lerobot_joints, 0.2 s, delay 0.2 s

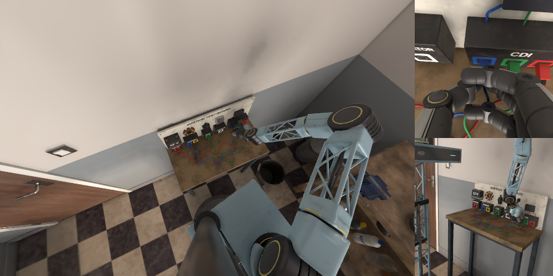R joints -19 83 32 103 -2 -24 29, 461 577 58, 10 60 -79, 99 -16 0, 1, tips 0 -14 178, 30 -19 145, 0 10 178, -30 -18 148. Torso joints 854. Base. Head 56 66. Camera -26 252 1132, 22 34 -91, 83 -56 0
{"j1.pos": -18.9, "j2.pos": 82.8, "j3.pos": 32.3, "j4.pos": 103.1, "j5.pos": -2.0, "j6.pos": -23.7, "j7.pos": 29.2, "grip.pos": 1, "thumb_x.pos": 0.0, "thumb_y.pos": -13.8, "thumb_z.pos": 178.3, "index_x.pos": 30.3, "index_y.pos": -19.5, "index_z.pos": 145.3, "middle_x.pos": 0.0, "middle_y.pos": 10.4, "middle_z.pos": 178.1, "ring_x.pos": -30.3, "ring_y.pos": -18.2, "ring_z.pos": 147.5, "t1.pos": 854.3, "forward.pos": 0.0, "left.pos": 0.0, "turn_left.pos": 0.0, "pan.pos": 56.3, "tilt.pos": 66.1}

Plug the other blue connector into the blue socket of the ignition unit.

{"j1.pos": -18.7, "j2.pos": 83.1, "j3.pos": 32.5, "j4.pos": 102.7, "j5.pos": -2.5, "j6.pos": -23.5, "j7.pos": 29.2, "grip.pos": 5, "thumb_x.pos": 0.0, "thumb_y.pos": -30.5, "thumb_z.pos": 172.5, "index_x.pos": 30.3, "index_y.pos": -19.8, "index_z.pos": 144.5, "middle_x.pos": 0.0, "middle_y.pos": 10.9, "middle_z.pos": 174.3, "ring_x.pos": -30.3, "ring_y.pos": -18.5, "ring_z.pos": 148.1, "t1.pos": 854.3, "forward.pos": 0.0, "left.pos": 0.0, "turn_left.pos": 0.0, "pan.pos": 56.2, "tilt.pos": 66.1}
